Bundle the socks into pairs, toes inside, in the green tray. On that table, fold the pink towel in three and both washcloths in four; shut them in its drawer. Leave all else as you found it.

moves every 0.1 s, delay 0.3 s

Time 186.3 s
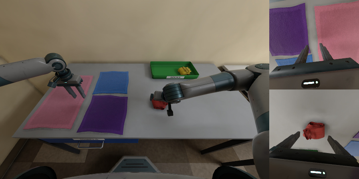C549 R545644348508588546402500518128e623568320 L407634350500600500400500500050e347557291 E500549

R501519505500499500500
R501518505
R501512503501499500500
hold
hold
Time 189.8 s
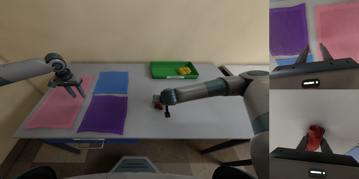C549 R545654352507588546401500516046e622573319 L407634350500600500400500500050e347557291 E500549

hold
R501492502
R502484505
R503477507
R503475508
R503475508
R503475508
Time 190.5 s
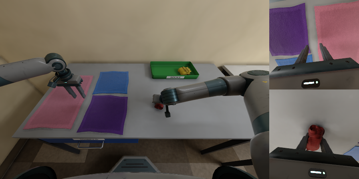C549 R545652353507588547401500515045e623571319 L407634350500600500400500500050e347557291 E500549

R503475508
R503475508e502479501
R503475508e503481500
R503476508e503480500
R502483505e502487500
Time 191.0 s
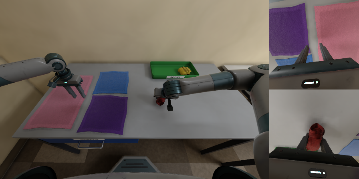C549 R546641356507588547401500516045e625563319 L407634350500600500400500500050e347557291 E500549

Re501495500
hold
hold
hold
R507498521
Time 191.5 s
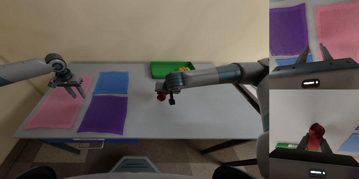C549 R547634359507588547401500516045e625559319 L407634350500600500400500500050e347558291 E500549

R512496543500499500500
R517495560
R517495563500498500500
R517495562
R516495560
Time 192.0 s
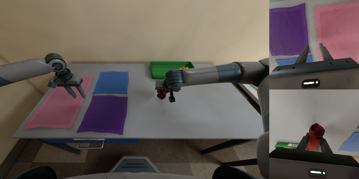C549 R549634368507588547401500515045e626557318 L407634350500600500400500500050e347558291 E500549

R516495558501499500500e490494508
R515496556501498500500
R515496554
R514497552501498500500
R513497549
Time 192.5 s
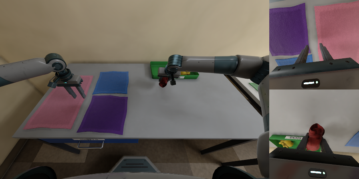C549 R556633393506589546401500513045e624555320 L407634350500600500400500500050e347557291 E500549

R512498546501499500500
R511498543501499500500
R511498540501499500500
R510498537501498500500
R509498534
